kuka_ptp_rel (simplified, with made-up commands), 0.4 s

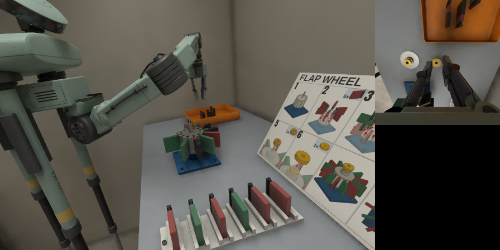R joints 34 112 -73 93 -66 104 -24, 690 149 180, 1 0 -100, 100 0 1, 23. Torso joints 618. Base. Camera 465 -685 349, 16 93 -34, 97 -22 -14

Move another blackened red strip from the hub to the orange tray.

PTP_REL {A1 17.57, A2 -2.77, A3 7.21, A4 10.31, A5 1.98, A6 2.91, A7 -5.48}
